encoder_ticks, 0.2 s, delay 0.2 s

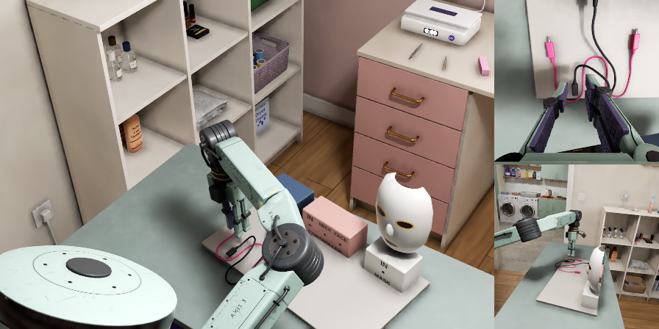R joints 21 116 -92 82 -68 98 71, 741 190 909, 0 -12 -99, -17 -98 12, 26. Torso joints 554. Base. Camera -252 -547 2091, 64 45 -63, 54 -84 -4
2283,3362,1004,2985,1276,3160,2860,26,554,0,0,2048

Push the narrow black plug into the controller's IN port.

2276,3367,1007,3002,1291,3170,2881,26,554,0,0,2048
